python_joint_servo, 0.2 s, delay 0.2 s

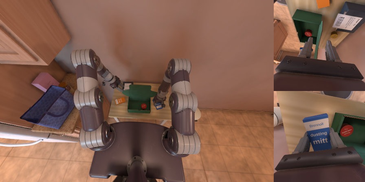R joints -3 60 0 117 0 6 -17, 394 -172 122, -5 0 -100, -34 94 1, 57. L joints 12 51 -3 105 -136 -42 41, 473 170 240, 1 -47 -88, 100 1 0, 40. Torso joints 860. Base. Camera 13 5 922, 54 3 -84, 6 -100 0
right.servo_j([-0.049, 1.041, -0.002, 2.039, 0.002, 0.111, -0.296])
right.gripper.move(0.057)
left.servo_j([0.207, 0.890, -0.053, 1.833, -2.375, -0.730, 0.723])
left.gripper.move(0.040)
torso.move(0.860)
base.move(0.000, 0.000, 0.000)

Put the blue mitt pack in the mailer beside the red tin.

right.servo_j([-0.361, 1.034, -0.011, 1.997, 0.040, 0.165, 0.162])
right.gripper.move(0.054)
left.servo_j([0.207, 0.890, -0.052, 1.834, -2.373, -0.729, 0.722])
